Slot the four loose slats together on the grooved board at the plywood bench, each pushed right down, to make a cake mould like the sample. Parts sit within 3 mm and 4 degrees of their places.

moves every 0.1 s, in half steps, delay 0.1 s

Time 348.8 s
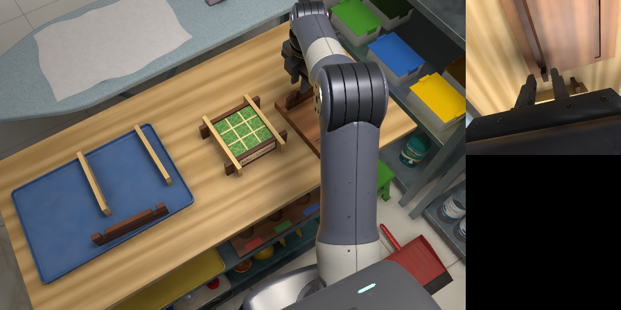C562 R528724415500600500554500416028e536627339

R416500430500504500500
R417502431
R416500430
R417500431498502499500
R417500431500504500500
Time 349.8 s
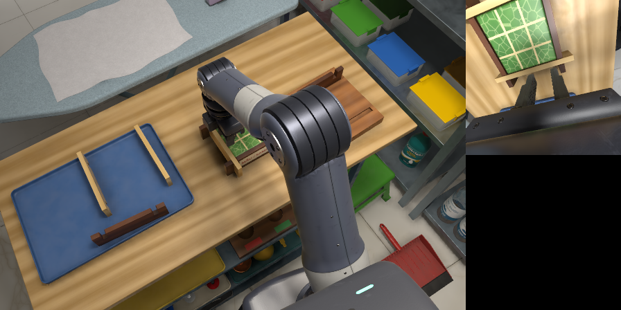C562 R478725376501600501550500413028e517617318

R418500434
R419500432499502502500
R419500432499502502500
R418502434500502500500
R417502433500504500500
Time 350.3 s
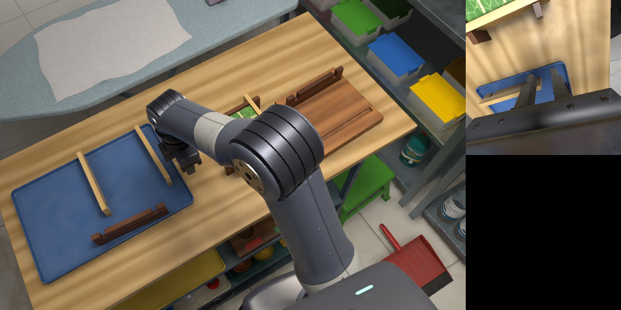C562 R457725359501600501548500412028e507618311

R417500433
R418500434499502502500
R418500434499502502500
R418502434
R417502431499502502500
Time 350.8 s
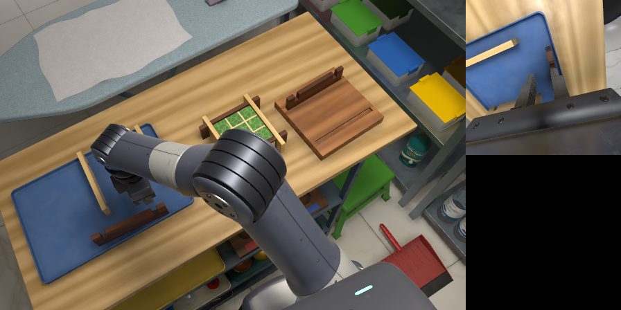C562 R431726339500600500546500411028e495621305

R427504438
R446510455500502500500
R468512474
R486506487
hold
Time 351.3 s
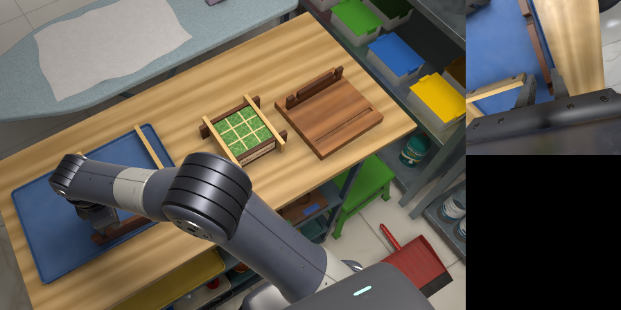C562 R420728330501600500545500411028e487626301

hold
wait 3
R504500502
hold
hold
hold
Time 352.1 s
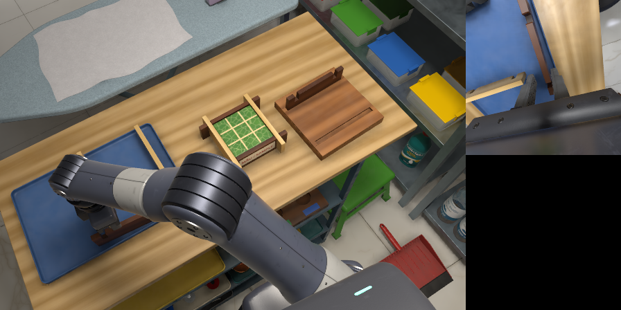C562 R420728330500600500545500411028e487626301

R503518499499500502500
R503538499
R503550499
R503552499
R503548499
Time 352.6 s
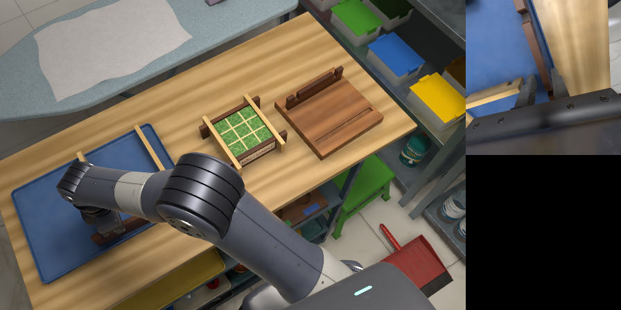C562 R420738330500600500545500411028e483630303

R503538499
R503520499
hold
hold
R500498500500500500472
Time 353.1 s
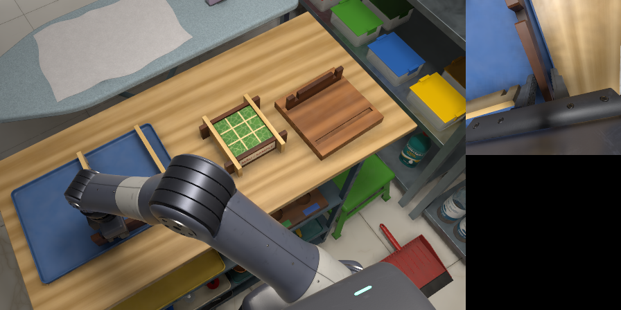C562 R420744330500600500545500411028e481632304

hold
hold
hold
hold
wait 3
R503472499
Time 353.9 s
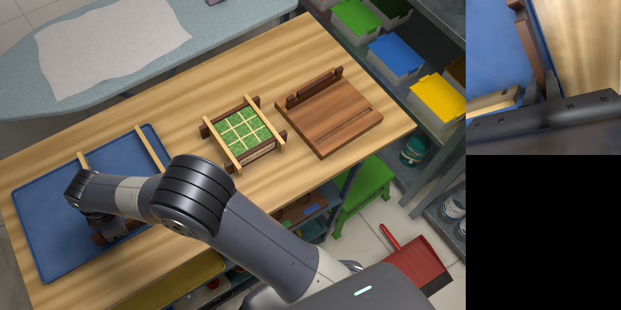C562 R420744330500600500545500411012e481632304

R503442499
R503414499
R507402503
R534416516
R567444531500498500500
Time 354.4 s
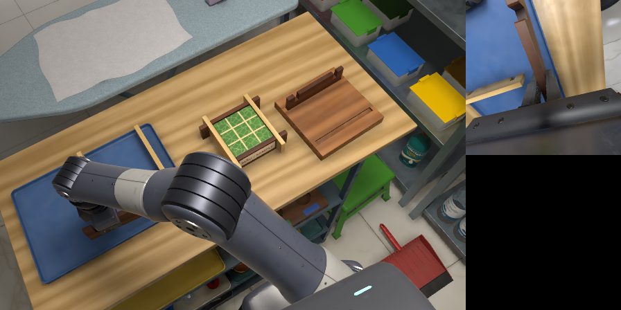C562 R423723331500600500545500411012e491623301

R589472541
R595490546500498500500
R599498548
R602500547501498498500
R602500547501496498500
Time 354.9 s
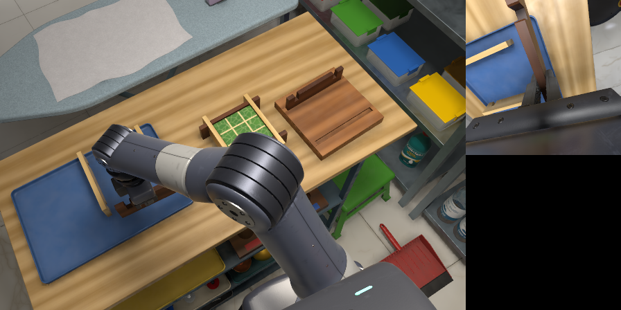C562 R446720342499600500546500411012e507615303

R601498549
R600498546500498500500
R600498546500498500500
R599498548
R599498548501498498500
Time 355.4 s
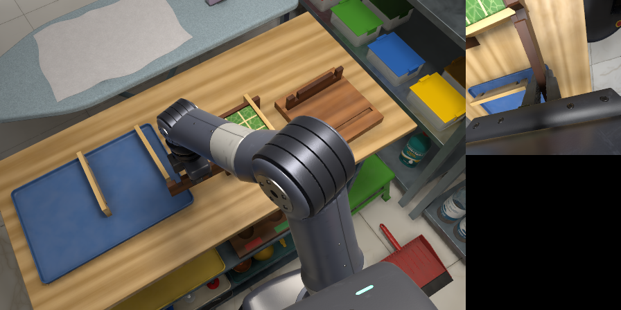C562 R473720356499600500549500413012e520611305

R601500549501496498500
R599500548
R599500548500498500500
R601498549
R601498549501498498500
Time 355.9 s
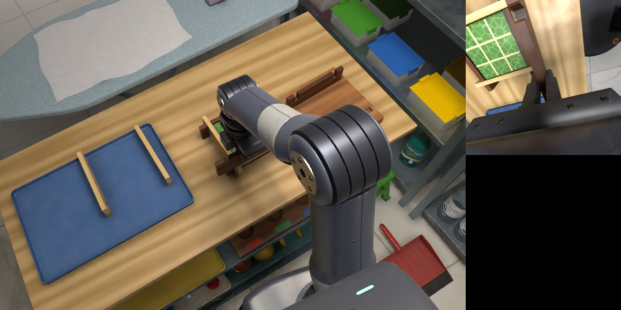C562 R501720369499600499551500414012e530610308

R597500547501496498500
R599500548
R600500551501498498500
R600498551501498498500
R599500548501498498500
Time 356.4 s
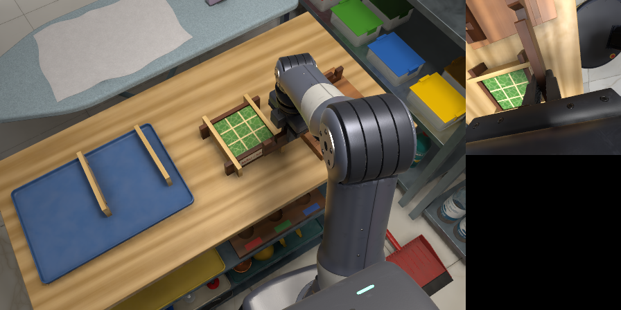C562 R531720383500600500553500415012e538612315

R598500550502498501500
R598500550500498500500
R590506544501496498500
R577518538
R550538525
